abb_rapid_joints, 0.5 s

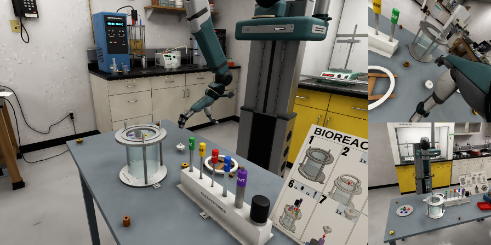R joints 21 86 125 -69 10, 358 -92 131, 6 9 -99, 88 -48 1, 96, tips 15 -35 108, 21 129 108, 4 129 109. Torso joints 968. Base. Camera 1028 469 478, -67 -65 -35, -70 71 1
MoveAbsJ [20.9,85.8,125.0,-68.9,9.7], vmax, fine, tool0;
g_MoveTo 96.0;
Set_thumb [15.2,-34.5,107.8];
Set_index [21.2,128.6,108.3];
Set_middle [3.9,129.5,109.3];
Set_torso [967.7];
Set_base [0.0,0.0,0.0];

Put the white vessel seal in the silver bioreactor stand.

MoveAbsJ [4.8,91.9,118.0,-68.7,13.3], vmax, fine, tool0;
Set_thumb [15.1,-34.0,108.4];
Set_index [21.1,128.8,108.2];
Set_middle [3.9,128.6,109.3];
